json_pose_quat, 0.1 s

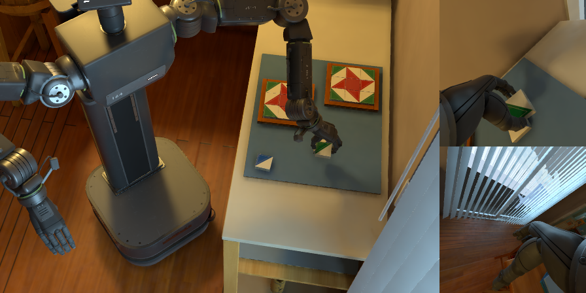R 422 -380 386, 0 0 -100, 100 0 0, 81, tips 13 -10 103, 18 89 104, 3 90 105, -11 90 102, -24 88 86. L 489 437 72, 0 -1 -100, -71 -70 0, 46, tips 13 -10 104, 20 -69 106, 5 -69 105, -8 -34 48, -18 -33 44. Base. Camera 1101 -382 1677, -43 29 -85, 58 82 -1
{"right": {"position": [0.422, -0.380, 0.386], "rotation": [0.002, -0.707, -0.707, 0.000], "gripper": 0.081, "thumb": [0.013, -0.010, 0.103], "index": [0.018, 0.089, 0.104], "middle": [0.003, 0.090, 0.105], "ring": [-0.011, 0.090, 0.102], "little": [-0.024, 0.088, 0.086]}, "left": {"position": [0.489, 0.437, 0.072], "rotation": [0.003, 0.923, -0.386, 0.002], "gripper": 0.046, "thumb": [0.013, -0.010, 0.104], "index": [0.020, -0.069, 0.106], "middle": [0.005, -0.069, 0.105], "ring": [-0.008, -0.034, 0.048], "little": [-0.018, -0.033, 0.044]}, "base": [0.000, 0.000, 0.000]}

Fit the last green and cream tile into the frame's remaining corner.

{"right": {"rotation": [0.001, -0.707, -0.707, 0.000]}, "left": {"position": [0.431, 0.463, 0.074], "rotation": [0.004, 0.838, -0.546, 0.003], "gripper": 0.031, "thumb": [0.013, -0.019, 0.104], "index": [0.020, -0.064, 0.105], "middle": [0.005, -0.064, 0.104], "little": [-0.018, -0.034, 0.043]}}
